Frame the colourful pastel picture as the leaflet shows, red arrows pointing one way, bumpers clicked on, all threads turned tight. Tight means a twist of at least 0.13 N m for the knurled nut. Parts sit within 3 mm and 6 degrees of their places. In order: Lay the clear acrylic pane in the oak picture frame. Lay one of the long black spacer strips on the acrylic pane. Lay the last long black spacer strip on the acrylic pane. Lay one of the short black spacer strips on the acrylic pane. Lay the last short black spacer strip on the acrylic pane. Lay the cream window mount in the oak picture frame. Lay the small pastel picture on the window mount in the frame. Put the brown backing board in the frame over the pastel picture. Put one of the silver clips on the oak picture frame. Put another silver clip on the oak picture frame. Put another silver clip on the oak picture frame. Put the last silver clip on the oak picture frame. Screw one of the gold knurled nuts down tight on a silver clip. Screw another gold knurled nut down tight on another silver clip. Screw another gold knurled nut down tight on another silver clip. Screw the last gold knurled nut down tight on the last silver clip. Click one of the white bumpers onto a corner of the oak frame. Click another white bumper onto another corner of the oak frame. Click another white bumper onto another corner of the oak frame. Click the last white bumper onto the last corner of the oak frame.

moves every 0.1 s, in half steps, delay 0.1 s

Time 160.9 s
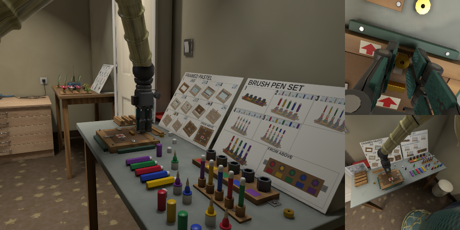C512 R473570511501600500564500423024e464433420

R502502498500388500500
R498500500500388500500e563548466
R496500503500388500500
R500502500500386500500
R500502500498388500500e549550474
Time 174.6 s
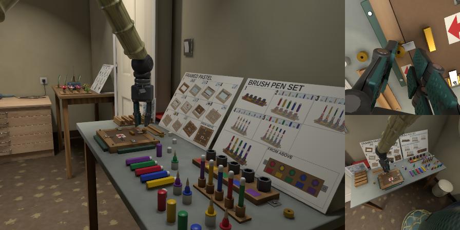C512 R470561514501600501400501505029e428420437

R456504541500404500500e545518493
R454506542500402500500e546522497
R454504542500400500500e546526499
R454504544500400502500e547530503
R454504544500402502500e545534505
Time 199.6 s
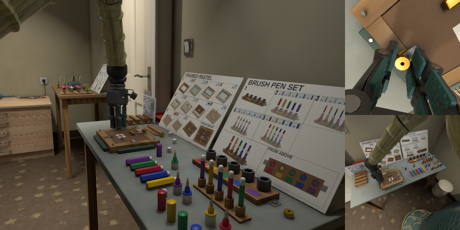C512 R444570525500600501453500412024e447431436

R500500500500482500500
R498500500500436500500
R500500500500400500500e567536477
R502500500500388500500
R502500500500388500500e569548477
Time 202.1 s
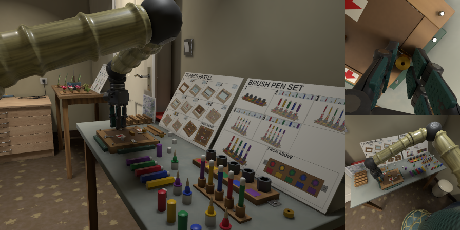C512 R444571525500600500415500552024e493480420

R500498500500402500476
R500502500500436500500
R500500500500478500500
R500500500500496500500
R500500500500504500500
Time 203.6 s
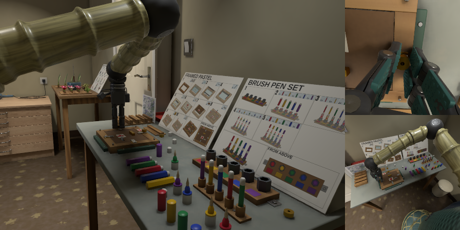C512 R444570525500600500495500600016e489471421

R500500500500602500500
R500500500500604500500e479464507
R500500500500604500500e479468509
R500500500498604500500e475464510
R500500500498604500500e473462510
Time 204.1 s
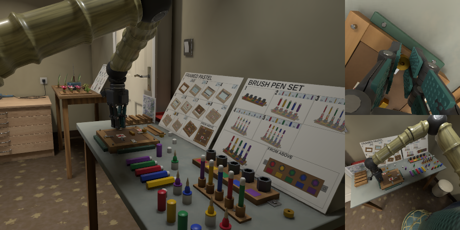C512 R444570525500600501581500559016e483461423

R500500500500606500500e469460511
R500500500500608500500
R500500500500610500500e462454514
R500500500498610500500e460456514
R500500500498610500500e454454517
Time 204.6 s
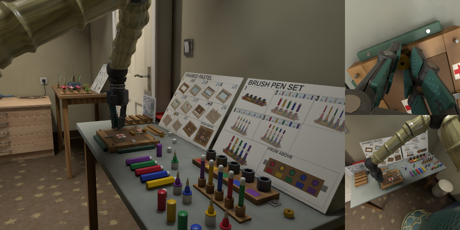C512 R444570525500600501592500460016e473449427

R498500500498612498500e448452518
R498498500498612498500
R498498500498614498500e435450522
R498498500498616498500
R500498500500616498500e427456526
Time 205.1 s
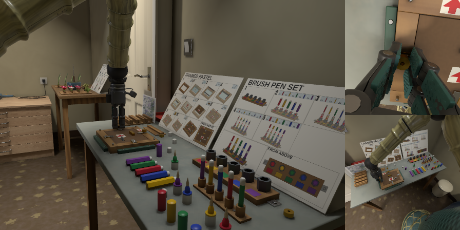C512 R444570525500600500508500400016e457436433

R500498500500610498500
R500498500500570500500
hold
R500498500500504500500
hold
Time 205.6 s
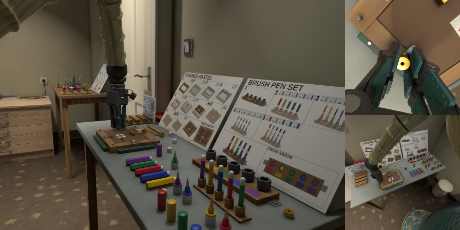C512 R444570525500600501446500416016e446431436

hold
R500498500500498500510
R500498500500498500508
hold
hold
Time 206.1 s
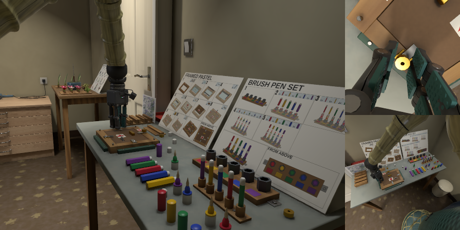C512 R444570525500600501446500416024e447431436

R500500500500496500500
R500500500500458500500e531516491
R500500500500412500500
R502502498500390500500e573542476
R500500500500386500500
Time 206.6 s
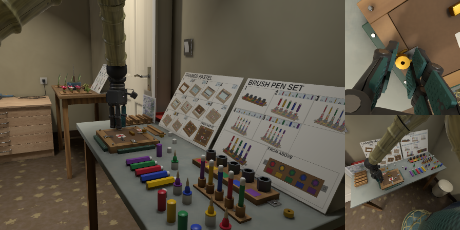C512 R444570525500600500488500401024e457436432

R498500500500388500500e565550478
R498500500500388500500
R500502500500386500500e558552481
R500500500500388500500
R500500500500390500500e546548485
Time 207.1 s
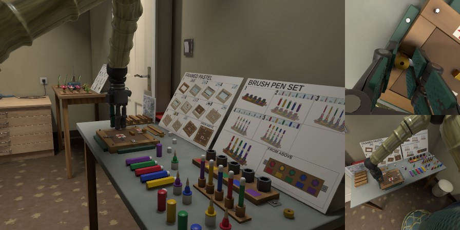C512 R444570525500600500583500444024e473450427

R498500500500392500500
R500502500500392500500e539546488
R500502500500392500500
R500500500500394500500e531542489
R498500500500396500500
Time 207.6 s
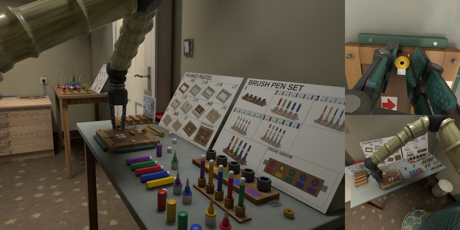C512 R444570525500600500590500543024e483462423

R500500500500396500500e525540490
R498500500500396500500
R500500500500398500500e521536493
R500500500500398500500
R500502500500398500500e517534493
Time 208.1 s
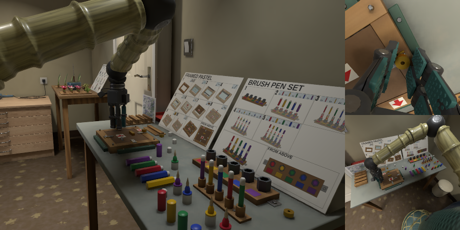C512 R444570525500600500513500599024e489471421

R498500500500398500500
R498500500500398500500e515532494
R500500500500396500500
R500502500500396500500e512528496
R498500500500396500500
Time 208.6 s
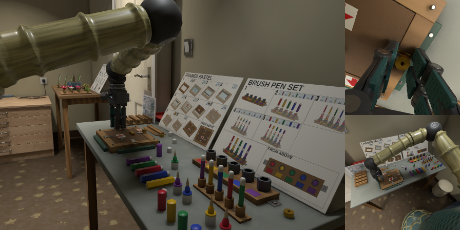C512 R444570525500600500424500565024e493480420

R498500500500398500500e510526496
R500498500500422500476
R500500500500462500500
hold
R500500500
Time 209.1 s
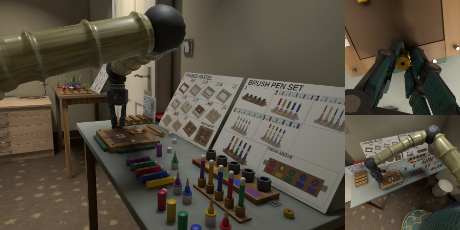C512 R444570525500600500400500504016e494483420

R500500500500524500500e500500500
R500500500500564500500
R500500500500592500500e494480501
R500500500500600500500
R500500500500600500500e490476504
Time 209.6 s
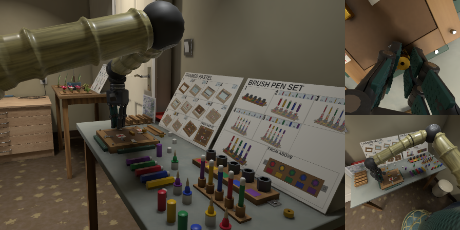C512 R444570525500600500415500553016e492479420

R498500500500600500500
R498500500500600500500e488474504
R498500500500600500500
R500500500500600500500e486470504
R500500500500602500500
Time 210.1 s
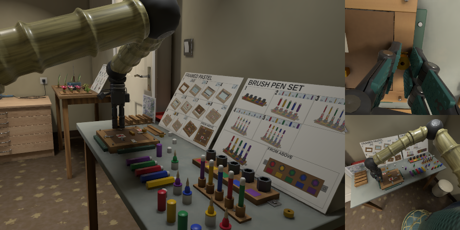C512 R444570525500600501495499600016e489472421

R500500500500602500500e483470507
R500500500500604500500
R500500500500604500500e477464508
R500500500500606500500e477464508
R500500498498604500500e473462510
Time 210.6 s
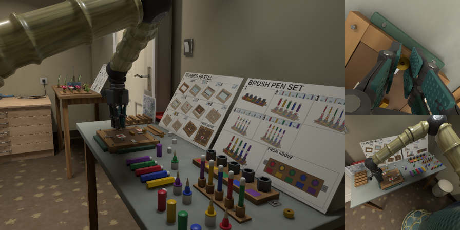C512 R444570525500600501581499558016e484462423

R500500498498604500500e470460513
R498500498498606498500e468460513
R498500498498608498500
R500500500500610500500e458454515
R500500500500610500500e458456515
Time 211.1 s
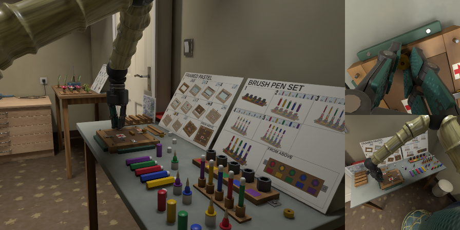C512 R444570525500600500592500461016e474450426

R500500500500610500500e452454518
R498500500500612498500e445450521
R498500500498616498500
R498500500498616500500e433452525
R498500500500616500500
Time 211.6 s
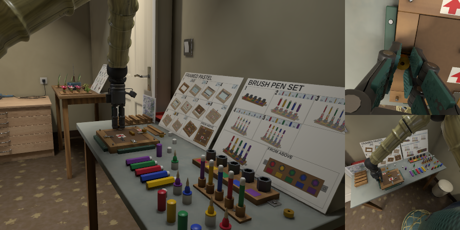C512 R444570525500600500508500400016e459437432

R500500500500614498500e425458526
R500500500498588498510
R500498500498542498508
R500498500
hold
